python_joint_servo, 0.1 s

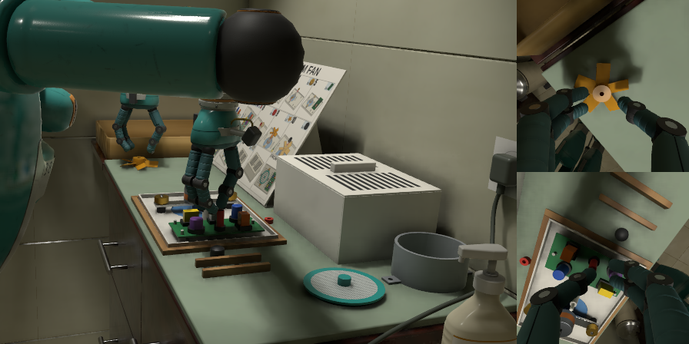R joints 96 59 -70 123 90 -88 -125, 393 -115 82, 0 0 -100, -86 -51 0, 15, tips 0 -17 146, 12 15 147, -12 15 147. L joints 69 105 -61 126 -85 71 6, 363 385 63, 0 0 -100, 82 -57 0, 37, tips 0 28 146, 12 -26 146, -12 -26 147. Torso joints 436. Base. Camera 128 -963 362, 36 90 -25, 93 -35 6
right.servo_j([1.670, 1.023, -1.227, 2.142, 1.566, -1.540, -2.187])
right.gripper.move(0.015)
right.move_thumb(0.000, -0.017, 0.146)
right.move_index(0.012, 0.015, 0.147)
right.move_middle(-0.012, 0.015, 0.147)
left.servo_j([1.198, 1.839, -1.073, 2.196, -1.483, 1.233, 0.105])
left.gripper.move(0.037)
left.move_thumb(0.000, 0.028, 0.146)
left.move_index(0.012, -0.026, 0.146)
left.move_middle(-0.012, -0.026, 0.147)
torso.move(0.436)
base.move(0.000, 0.000, 0.000)

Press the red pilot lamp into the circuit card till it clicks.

right.servo_j([1.661, 1.020, -1.233, 2.141, 1.555, -1.534, -2.188])
left.servo_j([1.198, 1.839, -1.073, 2.196, -1.483, 1.234, 0.105])
left.move_thumb(0.000, 0.028, 0.145)
left.move_middle(-0.012, -0.027, 0.146)
